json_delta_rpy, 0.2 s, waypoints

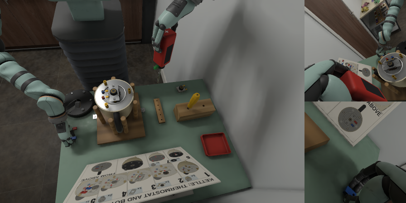R 500 -135 12, -1 1 -100, 100 1 -1, 14, tips 14 28 103, 18 55 105, 3 55 105. L 409 251 420, 0 0 -100, -58 82 0, 36, tips 10 -14 104, 17 -62 105, 4 -63 105. Base. Camera 740 130 693, -47 17 -87, 19 98 8

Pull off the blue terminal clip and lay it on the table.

{"right": {"position": {"x": 0.0, "y": 0.7, "z": 12.5}, "grip": 0.16, "thumb": {"thumb_x": 0.0, "thumb_y": -1.0, "thumb_z": 0.0}, "index": {"index_x": 0.0, "index_y": 1.0, "index_z": 0.0}, "middle": {"middle_x": 0.0, "middle_y": 2.0, "middle_z": 0.0}}, "left": {"position": {"x": -0.9, "y": -6.1, "z": 0.3}, "rotation": {"roll": -0.1, "pitch": 0.1, "yaw": -0.5}, "grip": 0.26, "thumb": {"thumb_x": 3.6, "thumb_y": -33.9, "thumb_z": -10.9}, "index": {"index_x": -0.7, "index_y": 20.5, "index_z": -6.5}, "middle": {"middle_x": 0.2, "middle_y": 13.2, "middle_z": -4.2}}, "base": {"forward": 0.2, "left": 0.1, "turn_left": 0.0}}
